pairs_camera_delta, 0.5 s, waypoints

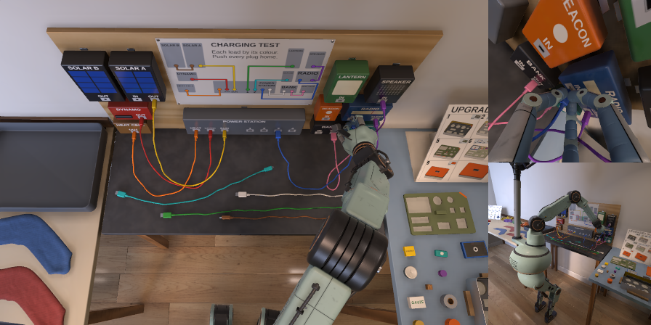R 335 -118 1051, 7 -56 82, 88 -35 -32, 6, tips 0 -12 147, 4 2 143, -11 10 147. Base. Camera 1877, 1 -35 -94

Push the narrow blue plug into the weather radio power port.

position x=+0 y=+1 z=+0 rotation rx=+0.1 ry=+0.0 rz=+0.0 grip=-6 thumb thumb_x=+0 thumb_y=+7 thumb_z=-3 index index_x=+0 index_y=+0 index_z=+0 middle middle_x=+9 middle_y=-9 middle_z=-5
